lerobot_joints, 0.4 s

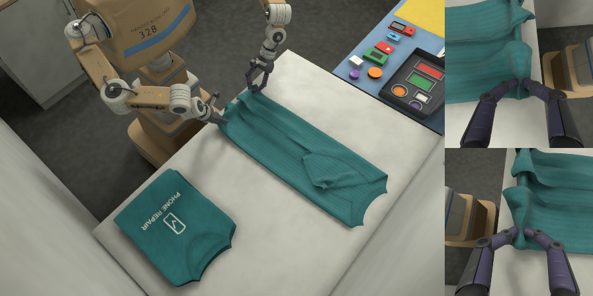R joints 86 21 -80 65 -71 14 133, 491 -89 52, 0 54 -84, 100 3 2, 3, tips 0 -7 143, 0 13 144. L joints 86 21 -79 63 -72 15 131, 496 101 53, 0 -53 -85, -100 2 -2, 3, tips 0 13 145, 0 -6 146. Torso joints 425. Base. Camera 1058 -604 1163, -37 33 -87, 74 67 -6
{"right_j1.pos": 85.6, "right_j2.pos": 20.5, "right_j3.pos": -80.0, "right_j4.pos": 64.6, "right_j5.pos": -71.4, "right_j6.pos": 14.3, "right_j7.pos": 132.5, "right_grip.pos": 2, "right_thumb_x.pos": 0.0, "right_thumb_y.pos": -6.6, "right_thumb_z.pos": 143.0, "right_index_x.pos": 0.0, "right_index_y.pos": 12.7, "right_index_z.pos": 143.6, "left_j1.pos": 85.6, "left_j2.pos": 21.3, "left_j3.pos": -79.4, "left_j4.pos": 63.1, "left_j5.pos": -72.5, "left_j6.pos": 14.5, "left_j7.pos": 130.7, "left_grip.pos": 2, "left_thumb_x.pos": 0.0, "left_thumb_y.pos": 13.5, "left_thumb_z.pos": 145.0, "left_index_x.pos": 0.0, "left_index_y.pos": -5.8, "left_index_z.pos": 145.8, "t1.pos": 425.2, "forward.pos": 0.0, "left.pos": 0.0, "turn_left.pos": 0.0}

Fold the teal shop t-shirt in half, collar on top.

{"right_j1.pos": 88.6, "right_j2.pos": 25.7, "right_j3.pos": -80.2, "right_j4.pos": 77.9, "right_j5.pos": -71.2, "right_j6.pos": 15.3, "right_j7.pos": 139.3, "right_grip.pos": 0, "right_thumb_x.pos": 0.0, "right_thumb_y.pos": 13.9, "right_thumb_z.pos": 130.9, "right_index_x.pos": 0.0, "right_index_y.pos": -18.2, "right_index_z.pos": 126.1, "left_j1.pos": 89.1, "left_j2.pos": 26.8, "left_j3.pos": -80.9, "left_j4.pos": 76.6, "left_j5.pos": -71.3, "left_j6.pos": 16.6, "left_j7.pos": 137.8, "left_grip.pos": 0, "left_thumb_x.pos": 0.0, "left_thumb_y.pos": -12.0, "left_thumb_z.pos": 131.0, "left_index_x.pos": 0.0, "left_index_y.pos": 30.5, "left_index_z.pos": 120.3, "t1.pos": 425.4, "forward.pos": 0.0, "left.pos": 0.0, "turn_left.pos": 0.0}
